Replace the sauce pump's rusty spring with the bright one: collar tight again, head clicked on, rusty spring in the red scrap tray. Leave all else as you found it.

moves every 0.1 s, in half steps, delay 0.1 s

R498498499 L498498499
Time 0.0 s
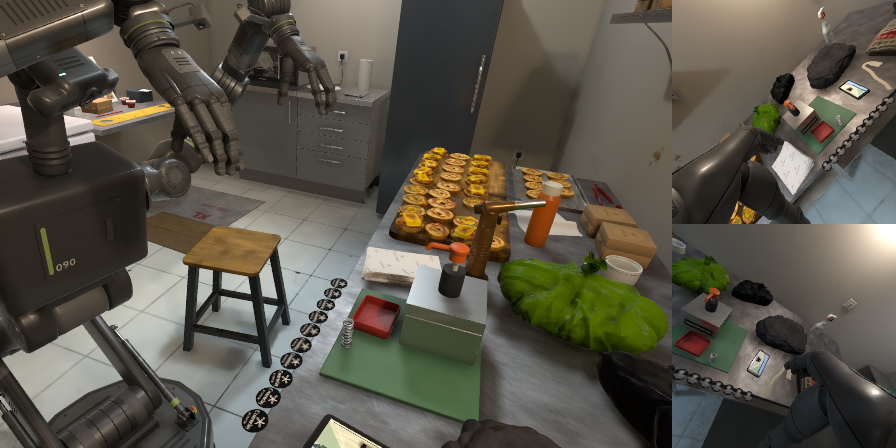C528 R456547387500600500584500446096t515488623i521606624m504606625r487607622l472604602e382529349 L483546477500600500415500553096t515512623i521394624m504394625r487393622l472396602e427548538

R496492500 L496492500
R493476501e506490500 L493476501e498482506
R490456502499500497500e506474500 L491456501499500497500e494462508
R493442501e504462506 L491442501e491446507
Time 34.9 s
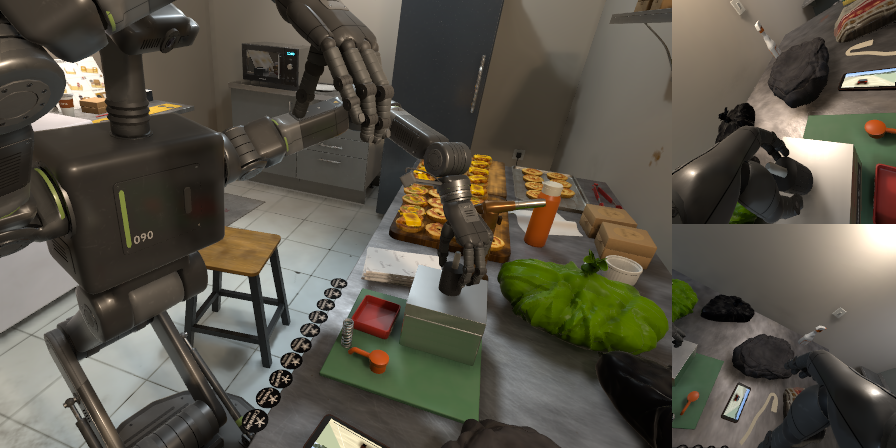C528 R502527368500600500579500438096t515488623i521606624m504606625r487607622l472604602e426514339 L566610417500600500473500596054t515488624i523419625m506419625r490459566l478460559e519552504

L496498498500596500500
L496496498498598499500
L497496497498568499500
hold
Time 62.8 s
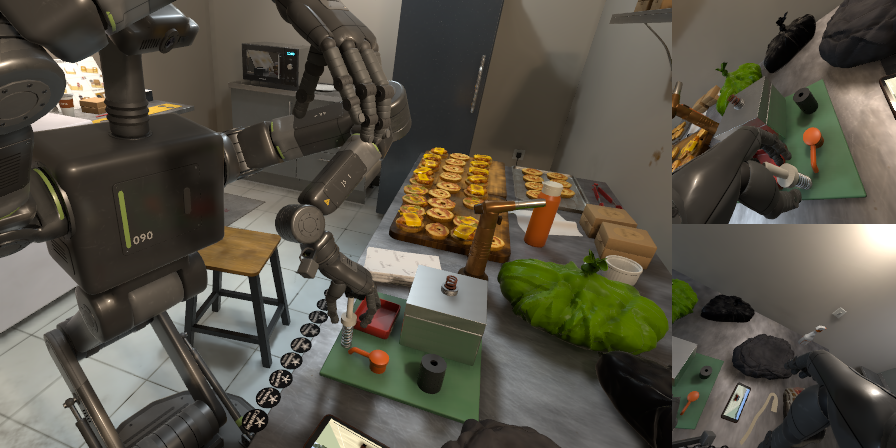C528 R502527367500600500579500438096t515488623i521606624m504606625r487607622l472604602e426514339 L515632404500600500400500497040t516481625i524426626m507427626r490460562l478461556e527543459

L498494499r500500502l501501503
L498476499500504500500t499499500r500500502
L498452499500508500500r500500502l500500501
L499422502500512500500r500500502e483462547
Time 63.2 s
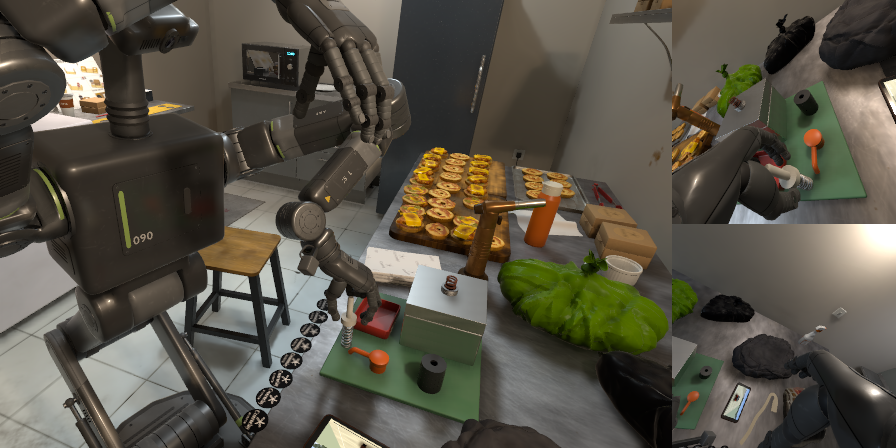C528 R502527367500600500579500438096t515488623i521606624m504606625r487607622l472604602e426514339 L515628404500600500400500499039t515480624i523426625m507426626r490460564l479461559e526540461

L502400501501512498500e481456561
L510388502501512498500
L519386506500510500500
L537390509500510500500
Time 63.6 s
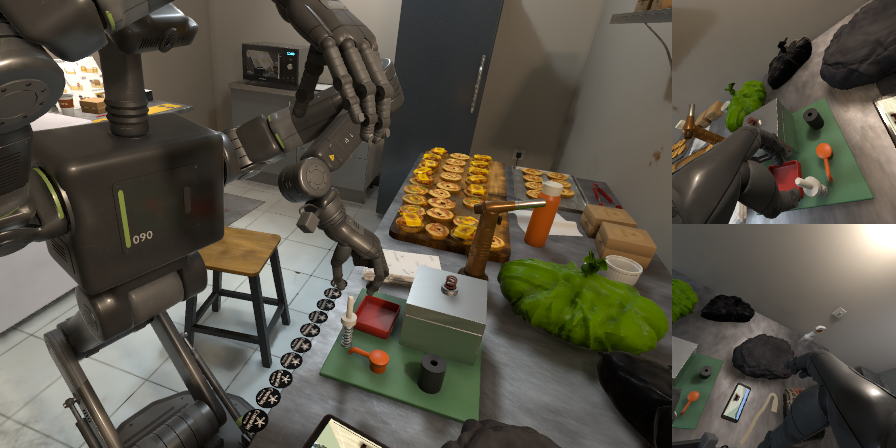C528 R502527367500600500579500438096t515488623i521606624m504606625r487607622l472604602e426514339 L517607405500600500400500508039t515480625i523426625m507426626r490460566l479461559e521531475

L553398514500512500500e478496584
L576420521500512500500e486518579
L595448527500510500500e494534571
L605484529500510500500e500542556
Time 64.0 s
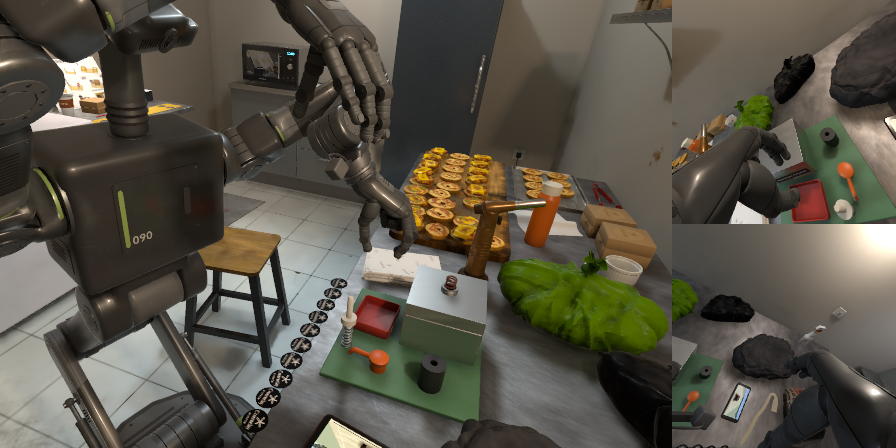C528 R502527368500600500579500438096t515488623i521606624m504606625r487607622l472604602e426514339 L532591409500600499401500515039t515480625i523426625m507426626r490460566l479461559e517533491

L608514528501512498500e505548545
L604538526501512498500e509552536
L598552526501512498500
L586560523501512498500
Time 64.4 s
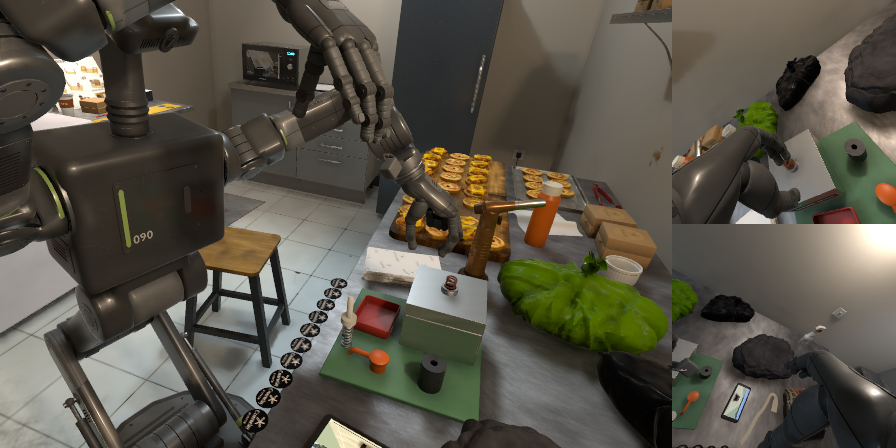C528 R502527367500600500579500438096t515488623i521606624m504606625r487607622l472604602e426514339 L556598415499600500403499524039t515480625i523426625m507426626r490460566l479461559e519543499

L572560519501510498500
L549552512499510497500
L526538506499510497500
L507518503
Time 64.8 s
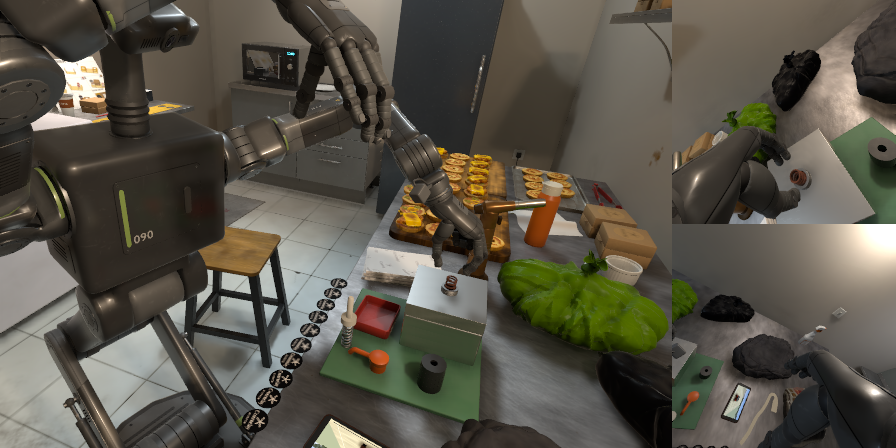C528 R502527367500600500579500438096t515488623i521606624m504606625r487607622l472604602e426514339 L565608417500600500405500530039t515480625i523426625m507426626r490460566l479461559e520549501

hold
hold
hold
hold
L496510498500502500500t500494500i500504501m500506500
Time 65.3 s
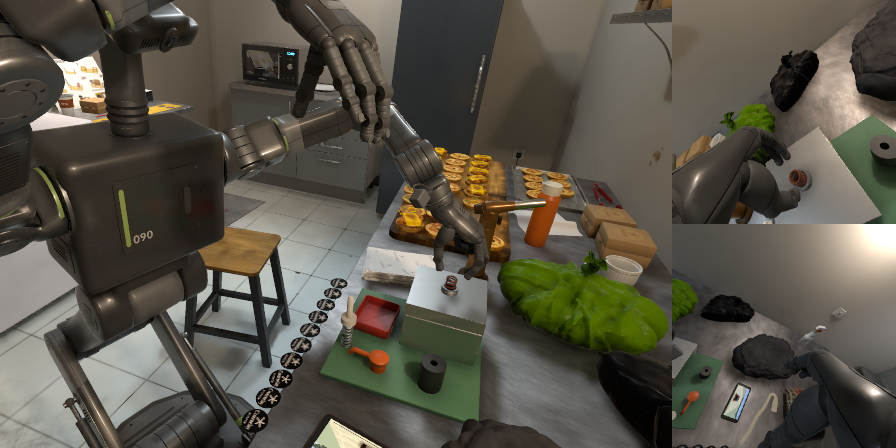C528 R502527367500600500579500438096t515488623i521606624m504606625r487607622l472604602e426514339 L566608418500600500405500531039t515480625i523426625m507426626r490460566l479461559e520549501

L496520498
L496528498t500494500i500505500m500506500
L496524498t500495500i500507500m500506500
L496518498t500495500i500507500m500506500
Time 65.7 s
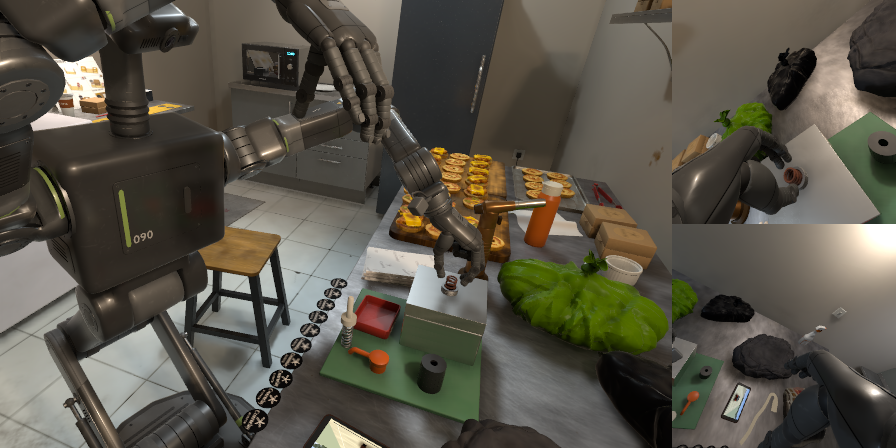C528 R502527367500600500579500438096t515488623i521606624m504606625r487607622l472604602e426514339 L565613417500600500405500532026t515473625i523432626m507433626r490460566l479461559e521550501

L497510501t500495500i500506500m500506500
L497504501t500495500i500507500m500506500
Lt500500499i500507499m500501499
Li500505499
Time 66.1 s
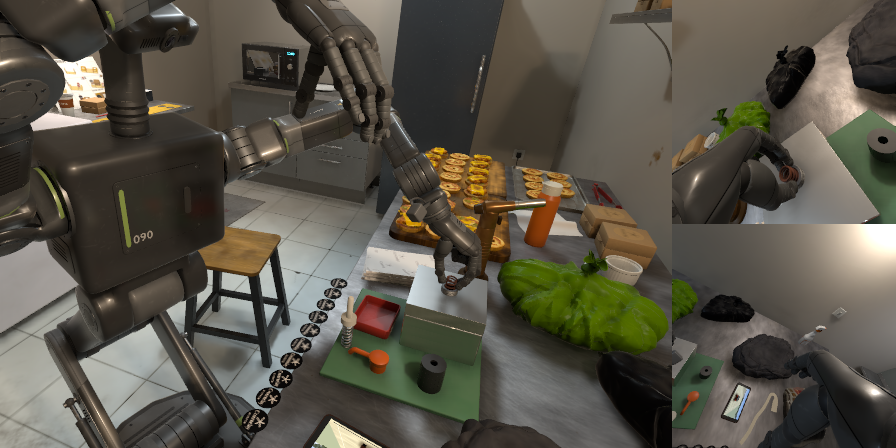C528 R502527367500600500579500438096t515488623i521606624m504606625r487607622l472604602e426514339 L565615417500600500405500532017t515471625i524439626m507438626r490460566l479461559e521551500

Lt500493498i500502499m499504498
Lt501488498i499502499m499506499r500500498l500500498
Lt501491498i500501499m500504499r500500497l501500497
Lt501491498i499503499m500504499
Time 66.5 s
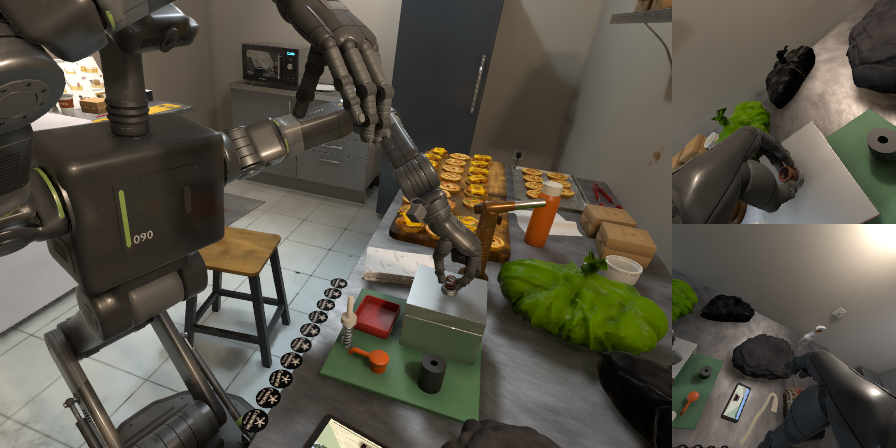C528 R502527367500600500579500438096t515488623i521606624m504606625r487607622l472604602e426514339 L565615417500600500405500532016t515470624i524439626m506439626r490460564l479461558e521551500

Lt501491498i499504499m500505498r500500497l501499497
Li499505499r500500497
L498486499500494500500l500500498
L498466499500484500500r500500497l500500498
L496444498500478500500e499484491
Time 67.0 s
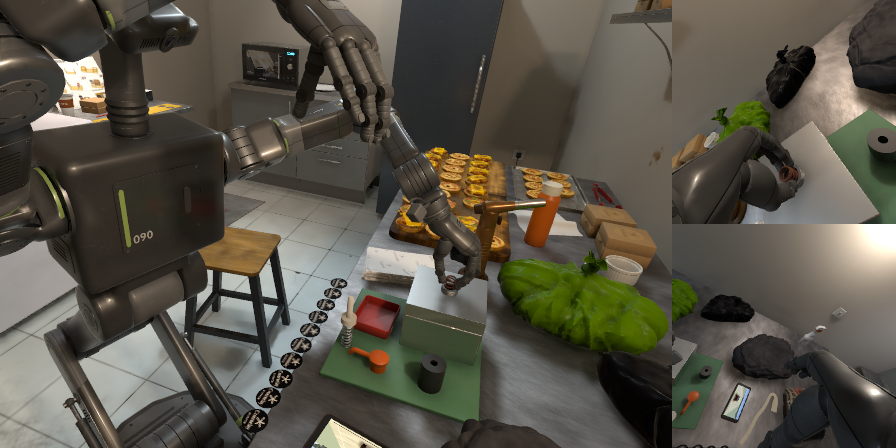C528 R502527367500600500579500438096t515488623i521606624m504606625r487607622l472604602e426514339 L565613418500600500404500527015t515470625i524439626m506439626r490460560l479461554e521550500

L494428498500476500500
L480430502500476500500r500499498l500499498
L454442507500474500500
L425472514500474500500
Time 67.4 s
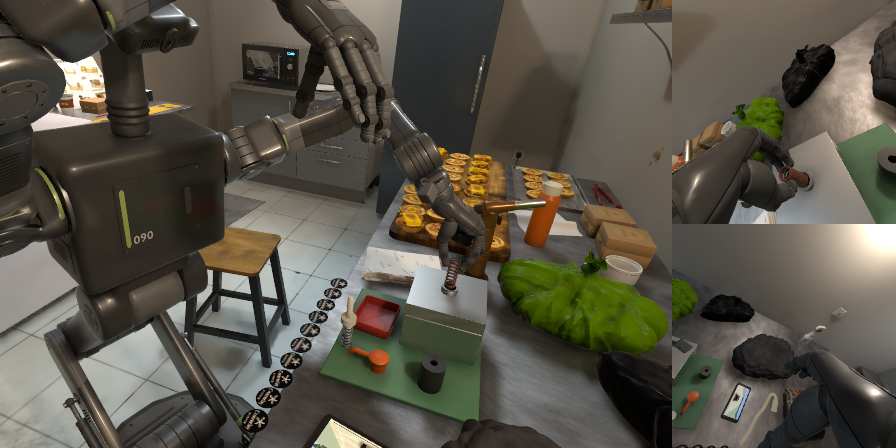C528 R502527367500600500579500438096t515488623i521606624m504606625r487607622l472604602e426514339 L563601418500600499401500513015t515470625i524439626m506439626r491460558l479460553e520545498

L402498517500476500500t501490497m500506497r499499499l500499499
L392526520502476501500t501489497i499505498
L395550519502474501500t501488497m500507497r499499499e507502488
L411572515502474501500t501487496i499506498r500498499
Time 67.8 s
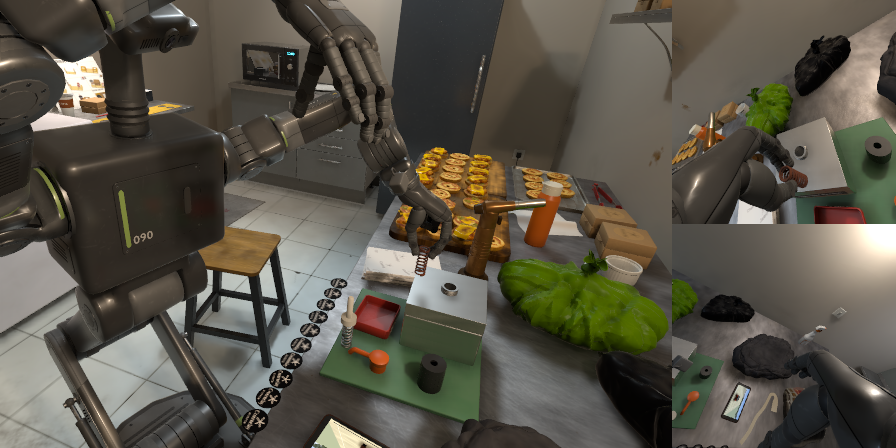C528 R502527368500600500579500438096t515488623i521606624m504606625r487607622l472604602e426514339 L544603421500600499400500495015t515469624i524440626m507439625r490459557l478459551e519543498

L428592511502476501500
L449600507502476501500
L470600505499476502500e524508437
L486582503499474502500e521508439
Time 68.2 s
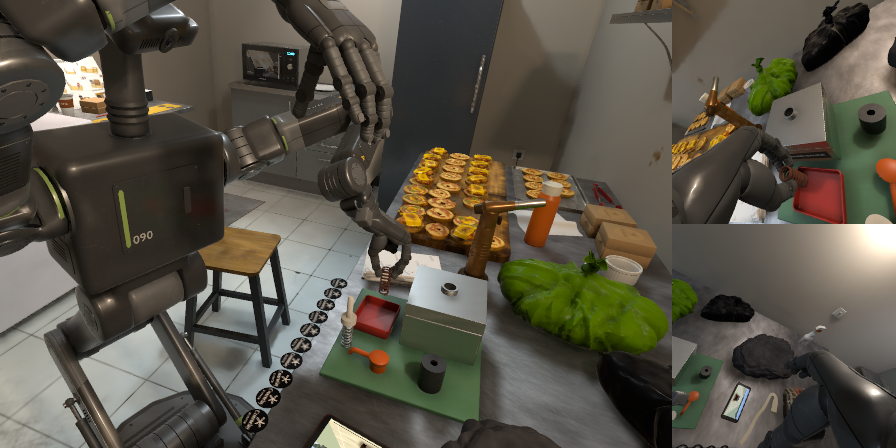C528 R502527367500600500579500438096t515488623i521606624m504606625r487607622l472604602e426514339 L532621424501600500402501478015t515469624i524440625m507439625r490457556l478459551e524545488

L493562501500474500500
L496542498500480500500
L498526499
L500514500
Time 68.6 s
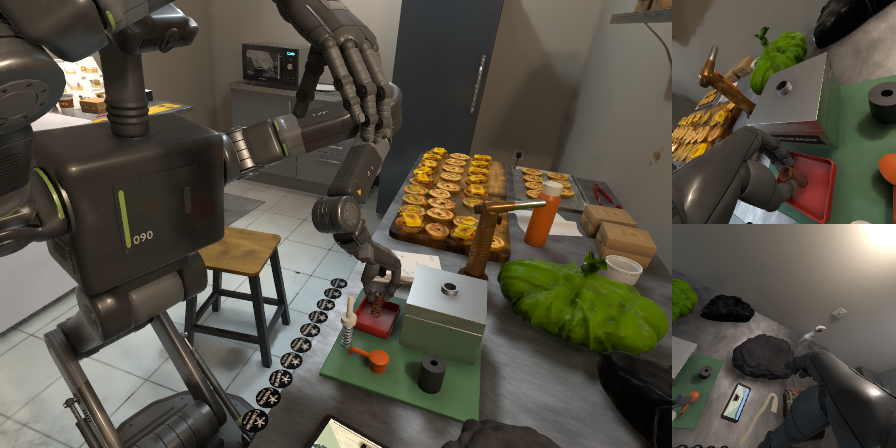C528 R502527367500600500579500438096t515488623i521606624m504606625r487607622l472604602e426514339 L531634424500600500407500463015t515469624i524440625m507439625r490457556l478459551e527547479

L497504501
hold
hold
hold
